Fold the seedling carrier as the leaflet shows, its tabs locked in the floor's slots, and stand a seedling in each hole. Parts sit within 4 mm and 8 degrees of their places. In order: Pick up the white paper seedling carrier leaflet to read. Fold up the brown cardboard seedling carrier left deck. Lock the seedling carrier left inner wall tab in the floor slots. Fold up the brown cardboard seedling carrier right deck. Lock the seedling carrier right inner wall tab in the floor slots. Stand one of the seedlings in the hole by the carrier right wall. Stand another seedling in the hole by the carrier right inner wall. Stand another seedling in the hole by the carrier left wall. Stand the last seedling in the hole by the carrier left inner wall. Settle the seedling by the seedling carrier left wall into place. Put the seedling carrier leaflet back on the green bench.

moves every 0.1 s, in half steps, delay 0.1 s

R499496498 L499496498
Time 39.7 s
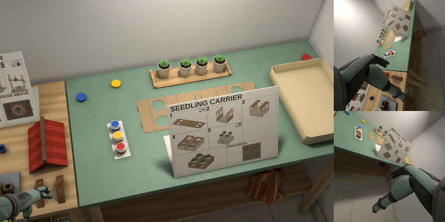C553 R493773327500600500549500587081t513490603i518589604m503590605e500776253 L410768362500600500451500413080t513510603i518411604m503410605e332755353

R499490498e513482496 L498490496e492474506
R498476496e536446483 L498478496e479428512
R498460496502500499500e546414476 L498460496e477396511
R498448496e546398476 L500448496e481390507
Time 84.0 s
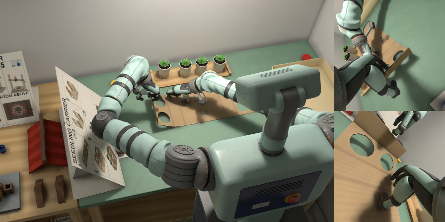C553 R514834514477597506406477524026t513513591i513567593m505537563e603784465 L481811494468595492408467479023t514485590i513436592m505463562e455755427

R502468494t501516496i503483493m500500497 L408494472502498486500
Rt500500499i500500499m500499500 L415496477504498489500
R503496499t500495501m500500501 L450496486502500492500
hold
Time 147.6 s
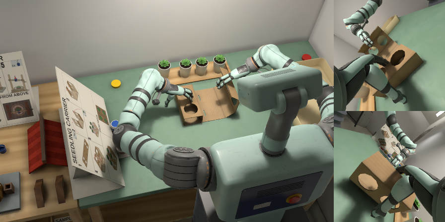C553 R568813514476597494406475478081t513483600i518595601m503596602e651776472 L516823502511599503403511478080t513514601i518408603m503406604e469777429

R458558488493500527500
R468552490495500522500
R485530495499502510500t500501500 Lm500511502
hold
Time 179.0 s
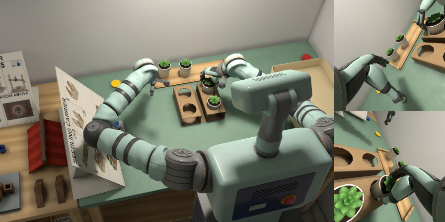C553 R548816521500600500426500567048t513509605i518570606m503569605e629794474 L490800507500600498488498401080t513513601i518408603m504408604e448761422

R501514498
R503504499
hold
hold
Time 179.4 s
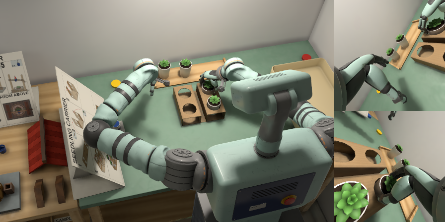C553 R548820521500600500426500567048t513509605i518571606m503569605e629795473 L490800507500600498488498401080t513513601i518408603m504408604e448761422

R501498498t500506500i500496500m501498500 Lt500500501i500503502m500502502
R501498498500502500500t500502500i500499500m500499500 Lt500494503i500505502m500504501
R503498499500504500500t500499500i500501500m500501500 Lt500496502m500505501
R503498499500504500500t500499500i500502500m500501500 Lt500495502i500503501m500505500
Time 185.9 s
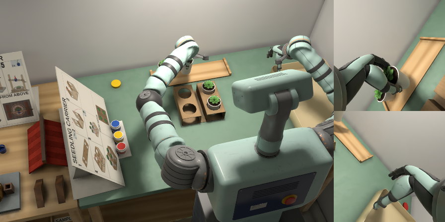C553 R615797535500600500470500595077t513494605i518584606m503584605e669784465 L525803541500600501499501400048t513494605i517434605m503432605e488763454

L504490390
L507498389498498499500
L507500389
L506500391
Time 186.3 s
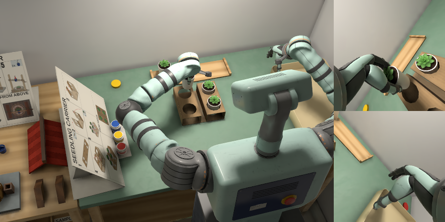C553 R614797535500600500470500596077t513494605i518584606m503584605e669784466 L526802518500600502500502400048t513494605i517434605m503432605e471766445

L507500395
L507502414
L503504438
L500502466
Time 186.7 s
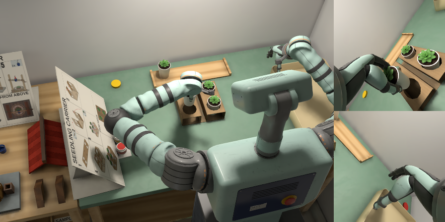C553 R614797535500600500470500595077t513494605i518584606m503584605e669784466 L527803496500600501500501400048t513494605i517434605m503432605e461767436

hold
hold
hold
hold
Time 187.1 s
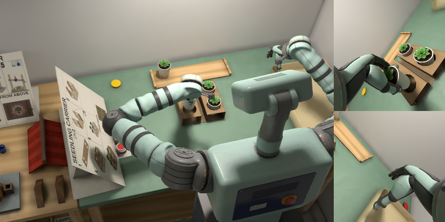C553 R614797535500600500470500596077t513494605i518584606m503584605e669784466 L527803495500600500500500400048t513494605i517434605m503432605e461767436

hold
L501498498t499491500
hold
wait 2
L501516498
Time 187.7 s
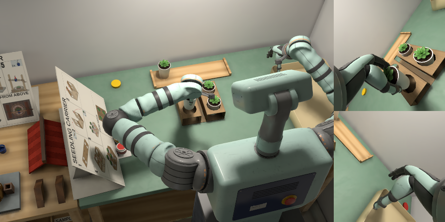C553 R614797535500600500470500596077t513494605i518584606m503584605e669784466 L527803495500600500500500400048t512494605i517434605m503432605e461767436

L501534498
L501546498
L499552497
L499544497
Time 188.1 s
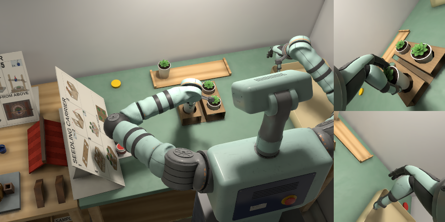C553 R614797535500600500470500596077t513494605i518584606m503584605e669784466 L527810495500600500500500400048t512494605i517434605m503432605e462772435

L499534497t501491499
L501524498
L501514498
L499506497
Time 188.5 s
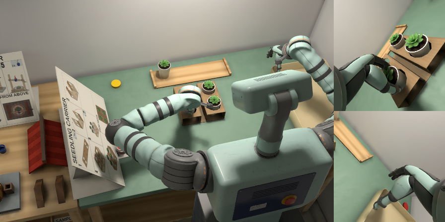C553 R614797535500600500470500596077t513494605i518584606m503584605e669784466 L527819495500600500500500400048t512494604i517434605m503432605e462777433

hold
hold
L501498498500502500500t501493500i500504500m500502500
Lt500498500i500501500m500501500
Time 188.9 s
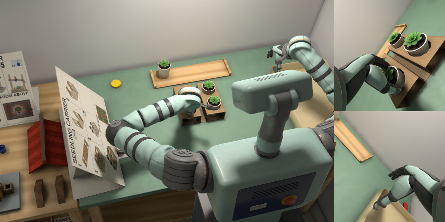C553 R614797535500600500470500596077t513494605i518584606m503584605e669784466 L527820495500600500500500400048t512494604i517434605m503432605e463777433

L499496497500502500500t500501500i500499500m500499500
L499496497500504500500t500501500i500499500m500499500
L501498498500504500500t500502500i500498500m500498500
L501492498500504500500t500502500i500498500m500497500
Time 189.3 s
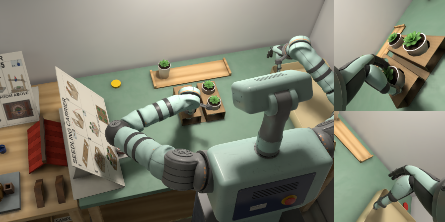C553 R614797535500600500470500596077t513494605i518584606m503584605e669784466 L527820495500600500497500400051t512496604i518432605m503431605e462777433

L498456499t500505500i500493500m500493500
L494422504t500510500i500487500m500488500
L486418523t501510500i500487500m500488500
L478434543t501505500i500491500
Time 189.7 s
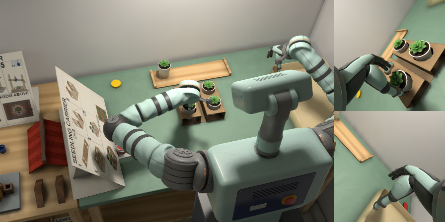C553 R614797535500600500470500596077t513494605i518584606m503584605e669784466 L526810497500600500496500400069t512503604i518422606m503422605e461772434

L467462563500498500500
L459486575t500499500
L457498581
L457502583502498501500
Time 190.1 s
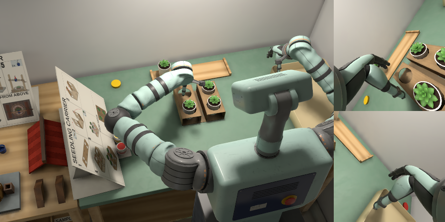C553 R614797535500600500470500596077t513494605i518584606m503584605e669784466 L518803514500600499497499400077t513506604i518416606m503416605e463766439

L454504584
L454502584502498501500
L457502583
L457504583
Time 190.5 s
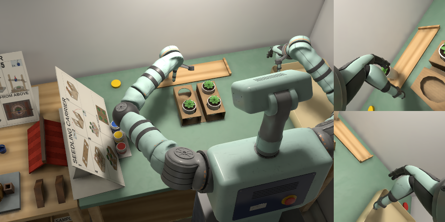C553 R614797535500600500470500596077t513494605i518584606m503584605e669784466 L509804531500600499498499400077t513506604i518416606m503416605e469766443

L454504584502498501500
L456502578
L475502545
L492500512
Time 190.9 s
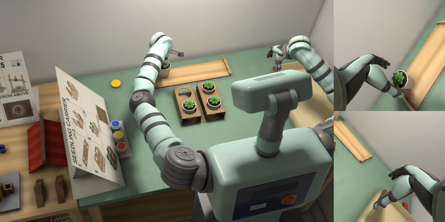C553 R614797535500600500470500596077t513494605i518584606m503584605e669784466 L501805549501600499499499400077t513506604i518416606m503416605e482762452

hold
hold
hold
hold
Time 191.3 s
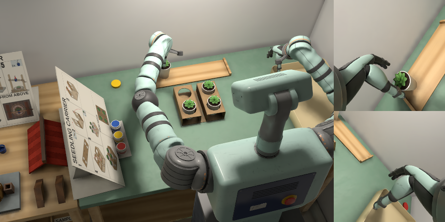C553 R614797535500600500470500596077t513494605i518584606m503584605e669784466 L500805549500600500499500400077t513506604i518416606m503416605e485762453

L501512496t500494500i500504500m500505500
L501528496
L501534496t500495500i500504500m500505500
L500536494t500495500i500503500m500505500
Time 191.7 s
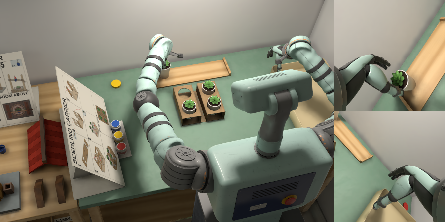C553 R615797535500600500470500596077t513494605i518584606m503584605e669784466 L500811549500600500499500400067t513500605i518420606m503421605e486764453

L500534494t500495500i500503500m500505500
L499528496t500495500i500503500m500505500
L499520496t500495500i500503500m500505500
L501514496t500495500i500503500m500505500
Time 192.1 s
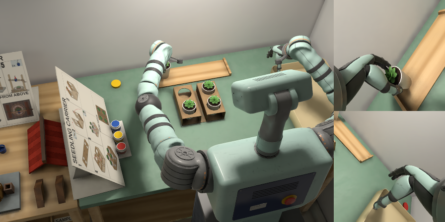C553 R614797535500600500470500596077t513494605i518584606m503584605e669784466 L500817549500600500499500400058t513495605i518423606m503426605e487767453

Lt500495500i500503500m500505500
Lt500496500i500503500m500505500
Lt500501500i500503500m501500500
Li500503500m500499500
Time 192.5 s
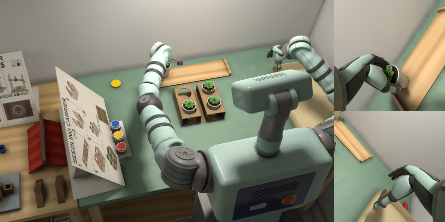C553 R615797535500600500470500596077t513494605i518584606m503584605e669784466 L501819549500600500499500400051t513492605i517427606m503430605e488768453

Li500503500
Li500504500
hold
Lt500498500i500500499m500501500
Lt500493500i500501500m500502500
Lt500490500i500503500m500503500
Lt500492500i500504500
